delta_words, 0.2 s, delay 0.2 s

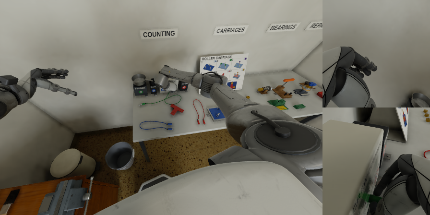R 71 639 712, -17 88 45, 98 14 11, 5, tips 17 35 122, 19 64 123, 7 48 68, -11 46 60. L -392 288 371, 51 63 59, 60 24 -77, 104, tips 9 10 133, 25 -112 135, 7 -113 135, -11 -113 131. Base. Camera 676, 0 78 63, 100 0 0

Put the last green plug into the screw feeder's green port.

R right 0 open 7t500496500i499506501m500499511r500497510 L right 0 tipaway 0 B500500500
